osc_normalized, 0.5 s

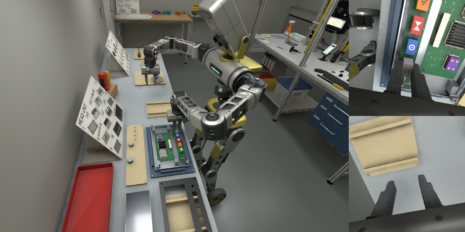R 380 -290 1033, 0 0 -100, 98 -19 0, 40. L 334 60 928, 0 0 -100, 98 -20 0, 15. Base. Camera 653 736 1645, -31 -70 -64, -93 37 5

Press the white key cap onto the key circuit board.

[0.000, 0.000, 0.000, 0.000, 0.000, 0.000, 0.27, 0.004, -0.004, -0.100, 0.000, 0.000, 0.000, 1.00, 0.000, 0.000, 0.000]
